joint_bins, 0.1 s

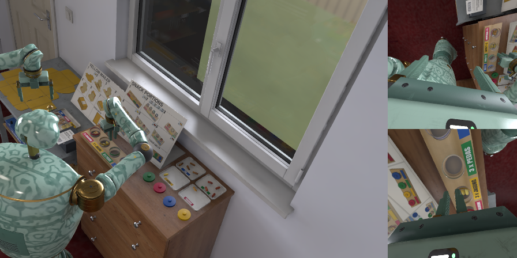R joints 97 20 -76 83 -141 128 141, 538 -87 1048, 4 -1 -100, -82 57 -3, 15. L joints 159 37 -102 96 -92 140 -133, 339 177 1331, 0 0 -100, 61 -79 0, 110. Torso joints 313. Base. Camera -742 -743 2404, 74 15 -65, 32 -93 16

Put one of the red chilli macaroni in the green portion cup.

125 144 134 139 122 133 131 34 129 128 128 127 128 129 127 255 127 128 128 128
